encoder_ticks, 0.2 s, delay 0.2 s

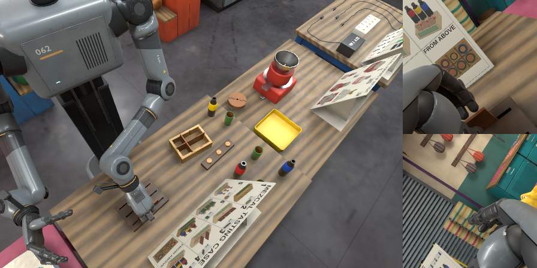R joints -30 12 1 101 -32 33 138, 459 -284 218, 60 79 14, 80 -60 0, 96, tips 17 -13 122, 29 106 123, 6 107 125, -18 107 121. L joints 21 8 -64 84 -18 -74 78, 499 -75 58, 7 -1 -100, -100 -7 -7, 20, tips 17 -29 123, 25 -65 125, 6 -65 124, -13 -40 67. Torso joints 817. Camera 748 -98 979, -35 38 -86, 63 78 8
1708,2189,2060,3198,1687,2426,3620,96,17,-13,122,29,106,123,6,107,125,-18,107,121,2292,2134,1324,3007,1845,1207,2936,20,17,-29,123,25,-65,125,6,-65,124,-13,-40,67,817

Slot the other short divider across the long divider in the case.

1708,2189,2060,3198,1687,2426,3620,96,17,-13,122,29,106,124,6,107,125,-18,107,121,2292,2134,1325,3007,1846,1207,2935,11,17,-33,124,24,-58,125,6,-59,125,-13,-40,67,817
